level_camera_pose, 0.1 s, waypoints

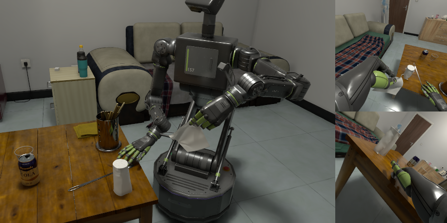R -99 776 1055, -25 93 -28, -63 -38 -67, 3, tips 56 104 75, 19 119 118, 4 124 121, -18 145 97, -40 123 85. L 109 439 849, -55 76 35, 54 1 84, 0, tips 15 -39 125, 18 -52 126, 6 -45 63, -10 -43 56, -22 -42 51. Camera 1323, 2 43 90, 100 -5 0
R475694514475593472437462433003t500500500i500500500m500500500r500500500l500500500 L527610462445576535554501584000t500500500i500500500m500500500r500500500l500500500

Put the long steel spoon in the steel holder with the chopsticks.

R478694516475593472437462433001t501500500i503498502m499500500l501500500 L527610462445576535554500584000t501487496i501511496l501501500
